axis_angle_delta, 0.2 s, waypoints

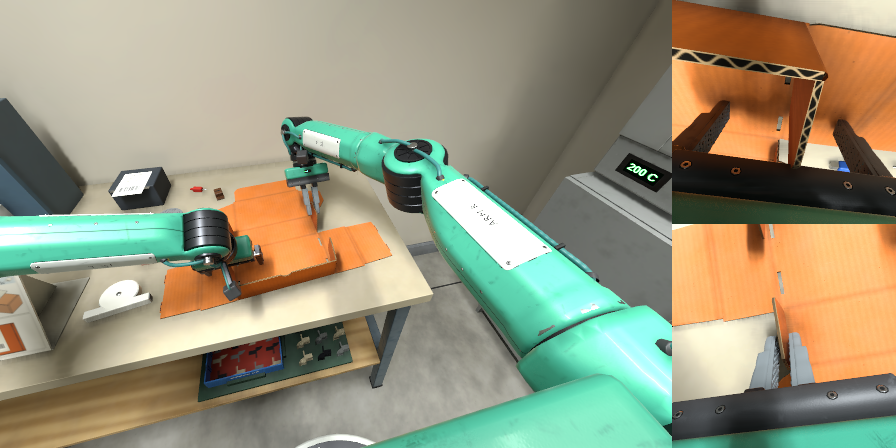R 701 -91 46, -51 -4 -86, -7 100 0, 12. L 576 122 18, 42 2 -91, -5 100 0, 109. Base. Camera 134 -20 528, 71 -17 -69, -23 -97 0

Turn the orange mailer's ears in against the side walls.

right position: 0.5 0.4 0.0; rotation: -0.23 -0.07 0.97 0.9; gripper: 0.0
left position: -0.4 0.2 -1.7; rotation: 0.42 -0.86 -0.27 1.7; gripper: 10.9
base: 0.0 0.0 0.0
